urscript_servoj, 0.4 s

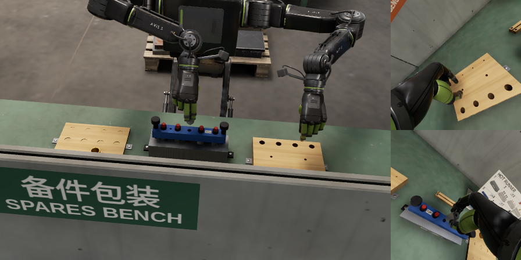R joints 118 16 -108 100 78 -71 87, 505 7 975, -1 0 -100, 100 0 -1, 18, tips 15 31 124, 24 63 125, 6 63 125, -10 43 56, -22 42 50. L joints 114 74 -111 108 73 -59 40, 503 363 928, 0 0 -100, -100 0 0, 11, tips 14 -28 124, 15 -65 125, 7 -44 74, -10 -40 66, -22 -39 59. Torso joints 334. Base. Camera 1545 74 1869, -73 -3 -68, -8 100 4
servoj([2.0594, 0.2729, -1.8920, 1.7393, 1.3633, -1.2423, 1.5252]) # right
rq_move(208) # right
set_thumb([0.015, 0.031, 0.124]) # right
set_index([0.024, 0.063, 0.125]) # right
set_middle([0.006, 0.063, 0.125]) # right
set_ring([-0.010, 0.043, 0.056]) # right
set_little([-0.022, 0.042, 0.050]) # right
servoj([1.9813, 1.2882, -1.9459, 1.8935, 1.2757, -1.0319, 0.7016]) # left
rq_move(225) # left
set_thumb([0.014, -0.028, 0.124]) # left
set_index([0.015, -0.065, 0.125]) # left
set_middle([0.007, -0.044, 0.074]) # left
set_ring([-0.010, -0.040, 0.066]) # left
set_little([-0.022, -0.039, 0.059]) # left
set_torso([0.334])
set_base([0.000, 0.000, 0.0000])

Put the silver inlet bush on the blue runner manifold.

servoj([2.0257, 0.2698, -1.9102, 1.7561, 1.3157, -1.2257, 1.5621]) # right
rq_move(248) # right
set_thumb([0.017, 0.043, 0.120]) # right
set_index([0.023, 0.057, 0.124]) # right
set_middle([0.006, 0.056, 0.123]) # right
set_ring([-0.010, 0.042, 0.056]) # right
servoj([1.9816, 1.2895, -1.9459, 1.8944, 1.2761, -1.0318, 0.7005]) # left
set_little([-0.021, -0.039, 0.059]) # left
set_base([0.000, 0.000, 0.0001])
